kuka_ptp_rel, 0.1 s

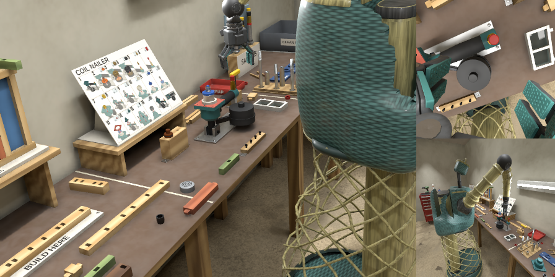R joints 145 21 27 125 128 42 85, 584 -131 248, -1 0 -100, -48 -88 0, 100. Torso joints 654. Base. Camera -645 1409 845, 62 -67 -42, -76 -65 -9

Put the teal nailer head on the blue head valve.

PTP_REL {A1 1.30, A2 1.05, A3 -2.97, A4 0.51, A5 0.31, A6 -0.64, A7 2.36}
